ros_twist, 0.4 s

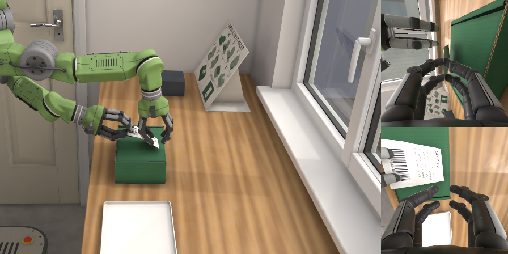R 658 -203 150, 15 8 -99, 99 -2 15, 20, tips 19 -18 147, 18 18 146, -18 18 147, -18 -18 146. L 567 -139 139, 96 -1 -29, -29 3 -96, 0, tips 18 3 146, 18 -8 146, -18 -5 146, -18 7 146. Base. Camera 606 -1648 954, 9 88 -47, 100 -7 7

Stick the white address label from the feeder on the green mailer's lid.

right_twist: {linear: {x: 0.010, y: 0.138, z: -0.110}, angular: {x: -0.18, y: 0.15, z: -0.03}}
right_gripper: {position: 0.020}
right_thumb: {thumb_x: 0.000, thumb_y: 0.000, thumb_z: 0.000}
right_index: {index_x: 0.000, index_y: 0.000, index_z: 0.000}
right_middle: {middle_x: 0.000, middle_y: 0.000, middle_z: 0.000}
right_ring: {ring_x: 0.000, ring_y: 0.000, ring_z: 0.000}
left_twist: {linear: {x: 0.001, y: 0.003, z: -0.040}, angular: {x: 0.08, y: 0.12, z: 0.00}}
left_gripper: {position: 0.000}
left_thumb: {thumb_x: 0.000, thumb_y: 0.000, thumb_z: 0.000}
left_index: {index_x: 0.000, index_y: 0.000, index_z: 0.000}
left_middle: {middle_x: 0.000, middle_y: 0.000, middle_z: 0.000}
left_ring: {ring_x: 0.000, ring_y: 0.000, ring_z: 0.000}
cmd_vel: {linear: {x: 0.000, y: 0.000}, angular: {z: 0.000}}
